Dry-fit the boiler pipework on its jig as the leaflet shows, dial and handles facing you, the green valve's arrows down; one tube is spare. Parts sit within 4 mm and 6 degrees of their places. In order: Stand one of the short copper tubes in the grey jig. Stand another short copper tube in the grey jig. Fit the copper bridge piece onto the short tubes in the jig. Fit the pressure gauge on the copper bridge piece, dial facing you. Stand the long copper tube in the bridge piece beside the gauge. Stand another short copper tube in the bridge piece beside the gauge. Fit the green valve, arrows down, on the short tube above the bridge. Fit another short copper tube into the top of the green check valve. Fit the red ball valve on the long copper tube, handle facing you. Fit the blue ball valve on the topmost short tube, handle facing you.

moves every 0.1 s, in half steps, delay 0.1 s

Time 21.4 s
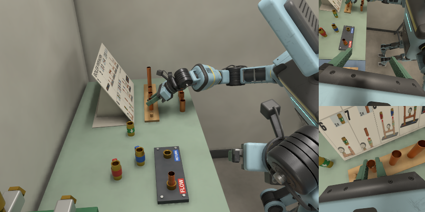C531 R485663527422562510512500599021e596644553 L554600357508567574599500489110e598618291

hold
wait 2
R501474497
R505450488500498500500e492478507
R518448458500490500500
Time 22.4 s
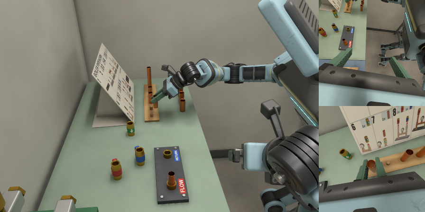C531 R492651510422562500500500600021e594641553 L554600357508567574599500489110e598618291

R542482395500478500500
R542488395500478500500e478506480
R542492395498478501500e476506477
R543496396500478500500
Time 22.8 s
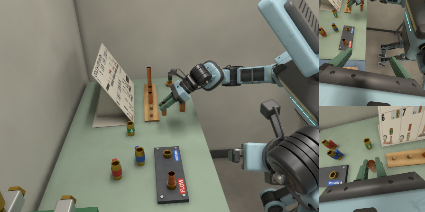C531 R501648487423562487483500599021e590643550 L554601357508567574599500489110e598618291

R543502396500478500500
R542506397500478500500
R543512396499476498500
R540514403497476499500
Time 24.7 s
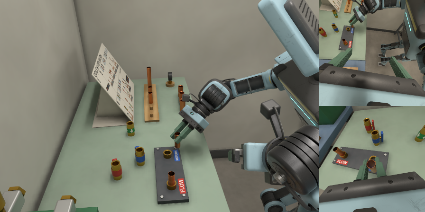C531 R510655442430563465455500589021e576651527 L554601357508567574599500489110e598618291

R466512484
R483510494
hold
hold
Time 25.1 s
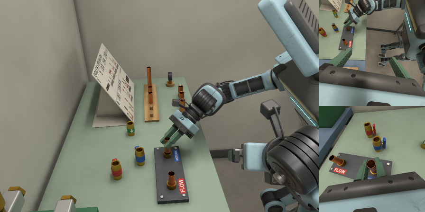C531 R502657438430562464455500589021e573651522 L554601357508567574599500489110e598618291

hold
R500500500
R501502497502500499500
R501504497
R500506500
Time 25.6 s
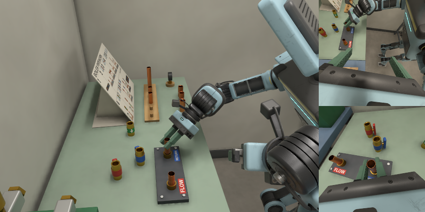C531 R502657437430562465455500589021e573651521 L554600357508567574599500489110e598618291

R500508500
R500510500
R500512500
R500516500499500498500
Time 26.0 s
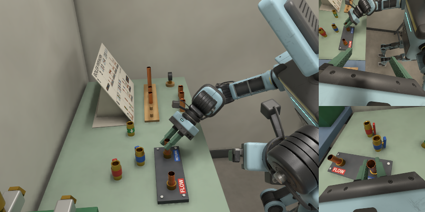C531 R502658438430562465455499589021e573652521 L554600358508567574599500489110e598618291

R499518498
R501510497
R501508497
R499510498
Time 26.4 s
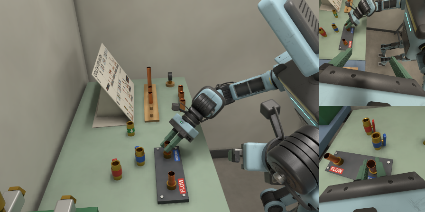C531 R502661438430562465455500589021e574653522 L554600358508567574599500489110e598618291

R499510498
R501508497
R501508497
R499506498
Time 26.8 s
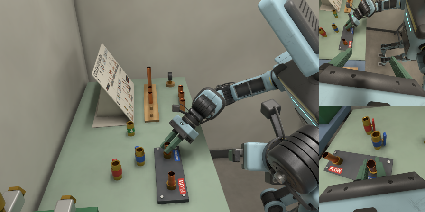C531 R502662438430562465455499589021e575654522 L554600358508567574599500489110e598618291

R499504498
hold
hold
R500500500500500500500
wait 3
R500500500500500500523
hold
hold
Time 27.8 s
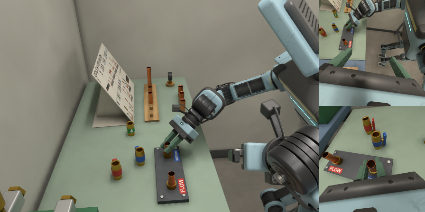C531 R502662438430562465455499589023e575654522 L554600357508567574599500489110e598618291

hold
R505494502
R521478509
R537462525500502500504
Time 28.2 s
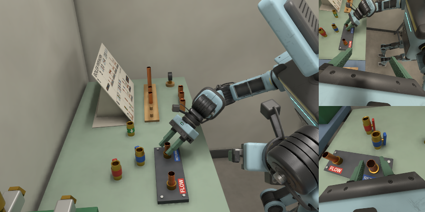C531 R503662438430562465455499589044e575654522 L554600357508567574599500489110e598618291

R543454549
R539456572499504498500
R532466592499508498500
R526474602501510497500
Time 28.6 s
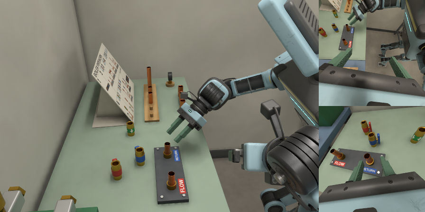C531 R511653448429562466457500590048e578651531 L554600357508567574599500489110e598618291

R525480607502510499500e554468582
R522482607502510499500
R521484609499510498500
R523486608499510498500
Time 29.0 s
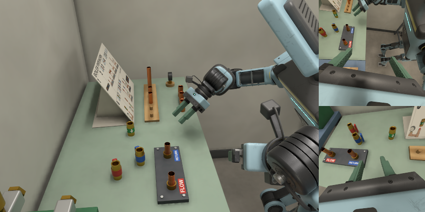C531 R517648471428563472464500593048e590644549 L554601357508567574599500489110e598618291

R522488607502510499500
R522490607502510499500
R523492608500510500500e599424560
R522496607500510500500e601410552
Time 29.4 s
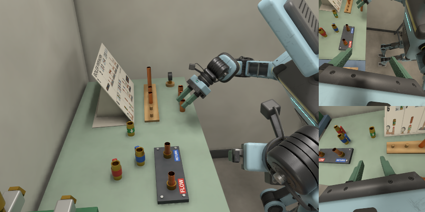C531 R522645495426564478471500596048e609635564 L554600357508567574599500489110e598618291

R523502608501510497500
R522506611501510497500
R521506609500510500500
R522510607500510500500
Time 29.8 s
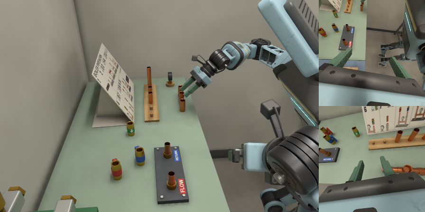C531 R527645519425564483478500598048e631613573 L554600357508567574599500489110e598618291

R521512600499512498500
R518516586501510497500
R513522561
R509522536500502500500
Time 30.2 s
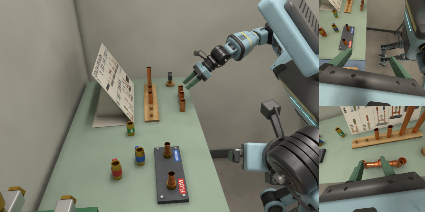C531 R531647541424565489486500599048e644593571 L554600357508567574599500489110e598618291

R503514514
R500504504
hold
hold
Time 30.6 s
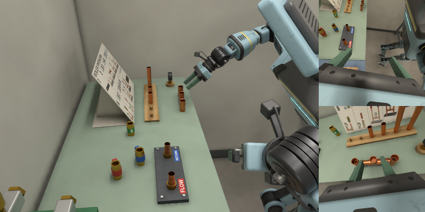C531 R532651546424564490487500599048e645591571 L554600357508567574599500489110e598618291

hold
R488516500500504500500
R478532501501506502500
R475542500
R476540497500502500500
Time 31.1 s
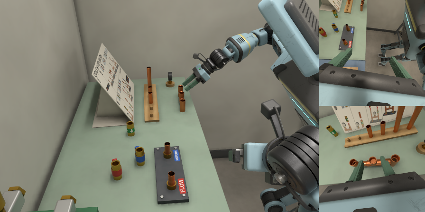C531 R530654546424564492489500599048e642596572 L554600357508567574599500489110e598618291

R483532498
R487524498
R493512499
hold
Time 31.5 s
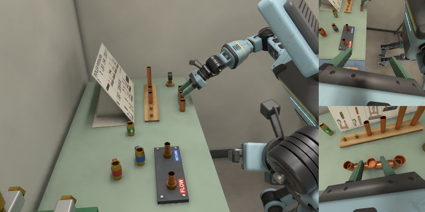C531 R526661545424564492490500599048e638603573 L554600357508567574599500489110e598618291

R500500500
R502500499500500500460
R500500500500500500460
R500500500500500500460
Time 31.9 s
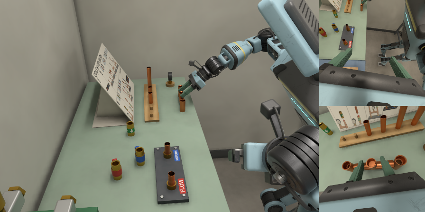C531 R526662545424564492490500599040e638604573 L554600357508567574599500489110e598618291

R500500500500500500467
hold
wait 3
R501478493
R500456479
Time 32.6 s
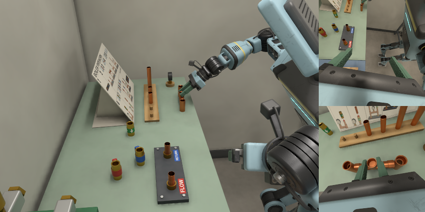C531 R525662545424564492490500599027e638604573 L554600357508567574599500489110e598618291

R496450447
R495458416500498500500
R493464399
R491466396501498502500
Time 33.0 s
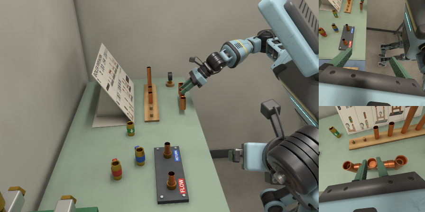C531 R525653534424565492490500599027e635607573 L554600357508567574599500489110e598618291

R492470395e422582483
R492472395e412584473
R491472393498498501500e399580457
R492476395e395568446
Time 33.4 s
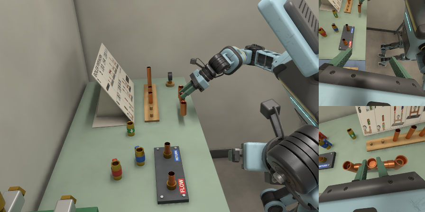C531 R523646511424564492489499599027e619625569 L554600358508567574599500489110e598618291

R493476392500498500500e392554436
R491478393e392536427
R493480392500498500500e396528418
R494482394e406520412
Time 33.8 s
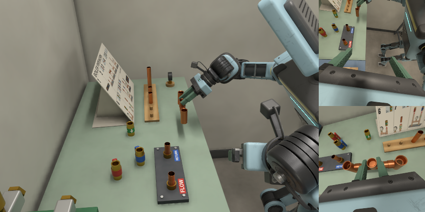C531 R522641487424565490487500599027e595637555 L554600358508567574599500489110e598618291

R493484392498498501500e414512406
R492486390e421492411
R492490390500498500500e428462423
R492492390500496500500e435438426
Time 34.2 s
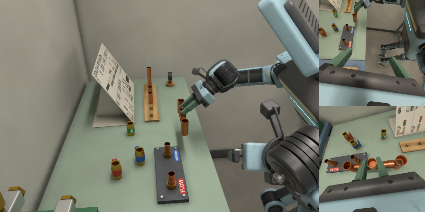C531 R520638463424565490486500599027e575639536 L554601357508567574599500489110e598618291

R495494391e442430427
R495496391e449438420
R493498396498498501500e460444419
R494502405e470464421
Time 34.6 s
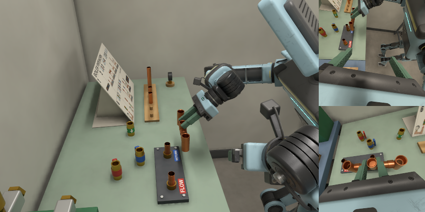C531 R518636439424564489485500599027e562626519 L554601357508567574599500489110e598618291

R496510431e482490439
R498518455
R498512480
R500504496
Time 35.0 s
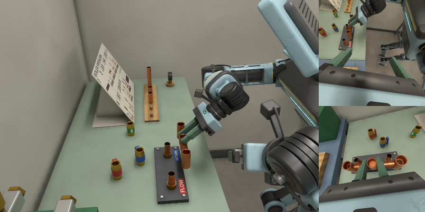C531 R517639423424564488484500599027e558622505 L554601357508567574599500489110e598618291

R502500499
R502500499
hold
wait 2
R483500498500498500500
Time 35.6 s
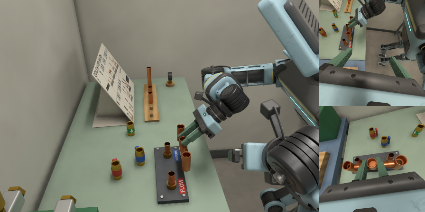C531 R517639422424564488484500599027e558622504 L554600357508567574599500489110e598618291

R465500494
R455502493502498499500
R455502493500498500500
R465504494
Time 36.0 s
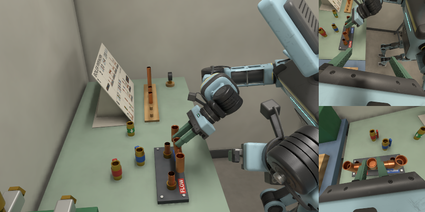C531 R511640421425565487483500599027e557622503 L554601357508567574599500489110e598618291

R476508497
R487506498
hold
hold
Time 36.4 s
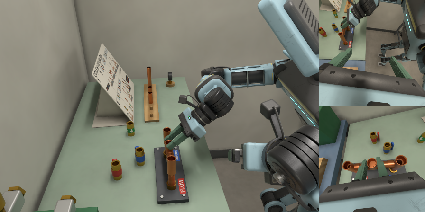C531 R505641420425565487483500598027e557623503 L554601357508567574599500489110e598618291

hold
R503500501
R502504499
R502508499
R500510500
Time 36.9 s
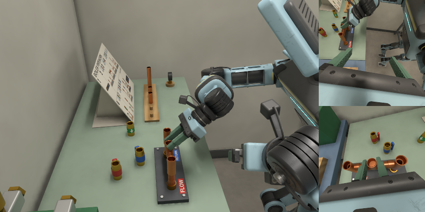C531 R505642420425564487483500598027e557623503 L554600357508567574599500489110e598618291

R500510500
R500510500
R502508499
R500508500
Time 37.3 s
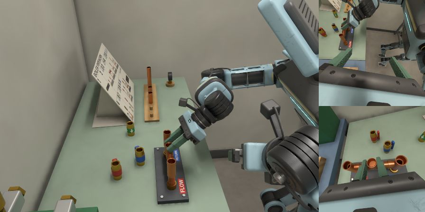C531 R505644420425564487483500598027e558625503 L554601357508567574599500489110e598618291

R500508500
R501510502
R501508502
R500508500
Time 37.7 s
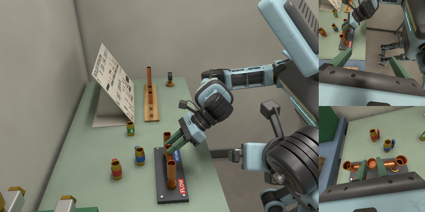C531 R505646420425564487483500598027e558626503 L554601357508567574599500489110e598618291

hold
R502500499
hold
hold
R500500500500500500521
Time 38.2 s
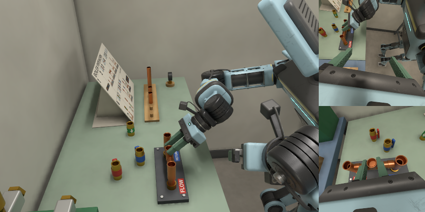C531 R505647420424564487483500598027e558626503 L554601357508567574599500489110e598618291

hold
hold
hold
R503496501
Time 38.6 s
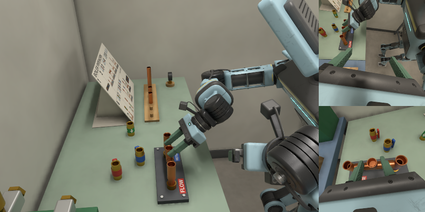C531 R505647420424564487483500598048e558626503 L554600357508567574599500489110e598618291

R517480502
R529464511500500500524
R529464544
R520474578e515486574
